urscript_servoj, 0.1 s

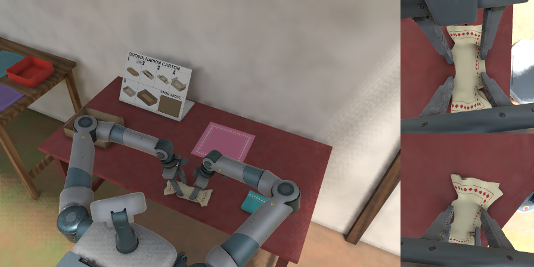R joints 98 25 -101 107 -79 63 -21, 540 12 816, -5 31 -95, -99 -17 0, 64. L joints 98 37 -102 118 92 -63 2, 534 70 816, 6 -31 -95, -98 -21 0, 64. Torso joints 547. Base. Camera -333 -410 2158, 65 30 -70, 43 -90 2
servoj([1.7064, 0.4320, -1.7655, 1.8596, -1.3748, 1.1079, -0.3708]) # right
rq_move(127) # right
servoj([1.7169, 0.6452, -1.7759, 2.0586, 1.6092, -1.0946, 0.0399]) # left
rq_move(128) # left
set_torso([0.547])
set_base([0.000, 0.000, 0.0000])

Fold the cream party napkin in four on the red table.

servoj([1.6897, 0.4305, -1.7750, 1.8501, -1.3892, 1.0970, -0.3789]) # right
rq_move(121) # right
servoj([1.7003, 0.6425, -1.7892, 2.0515, 1.5812, -1.0840, 0.0389]) # left
rq_move(122) # left
set_torso([0.545])
